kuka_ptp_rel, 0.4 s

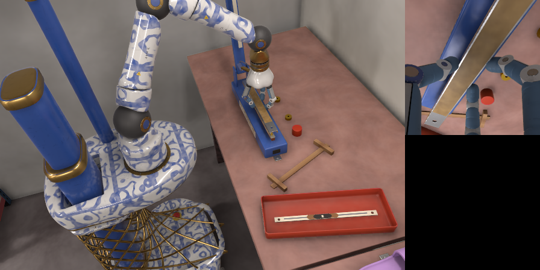R joints -43 31 -47 107 28 55 -12, 494 46 880, -1 0 -100, 100 -9 -1, 38, tips 0 -27 147, 23 13 145, -23 14 146. Torso joints 459. Camera 130 -788 1662, 11 70 -71, 94 -30 -15

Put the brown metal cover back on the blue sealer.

PTP_REL {A1 -0.04, A2 0.15, A3 0.17, A4 0.28, A5 0.05, A6 -0.54, A7 -0.17}
GRIP(22.8)
